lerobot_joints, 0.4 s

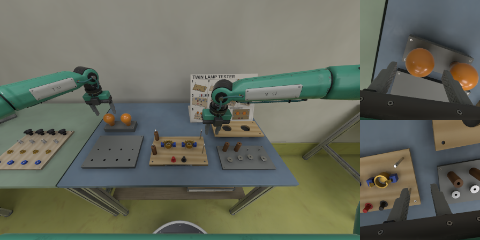R joints 114 37 -116 113 -76 73 -111, 521 -148 131, 0 1 -100, 1 -100 -1, 37. L joints 102 53 -105 79 -82 86 -145, 668 419 130, 0 0 -100, 17 -99 0, 79. Torso joints 556. Base. Head 0 42. Camera 139 1 553, 74 0 -67, 0 -100 0
{"right_j1.pos": 114.2, "right_j2.pos": 37.2, "right_j3.pos": -115.6, "right_j4.pos": 113.2, "right_j5.pos": -76.2, "right_j6.pos": 72.9, "right_j7.pos": -110.8, "right_grip.pos": 34, "left_j1.pos": 101.7, "left_j2.pos": 53.1, "left_j3.pos": -104.6, "left_j4.pos": 79.4, "left_j5.pos": -82.0, "left_j6.pos": 86.2, "left_j7.pos": -145.2, "left_grip.pos": 72, "t1.pos": 556.1, "forward.pos": 0.0, "left.pos": 0.0, "turn_left.pos": 0.0, "pan.pos": 0.1, "tilt.pos": 42.1}

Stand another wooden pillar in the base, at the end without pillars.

{"right_j1.pos": 116.0, "right_j2.pos": 51.2, "right_j3.pos": -120.5, "right_j4.pos": 117.9, "right_j5.pos": -80.1, "right_j6.pos": 74.1, "right_j7.pos": -119.3, "right_grip.pos": 34, "left_j1.pos": 101.7, "left_j2.pos": 53.0, "left_j3.pos": -104.6, "left_j4.pos": 79.4, "left_j5.pos": -82.0, "left_j6.pos": 86.2, "left_j7.pos": -145.2, "left_grip.pos": 72, "t1.pos": 555.4, "forward.pos": 0.0, "left.pos": 0.0, "turn_left.pos": 0.0, "pan.pos": -0.1, "tilt.pos": 42.1}
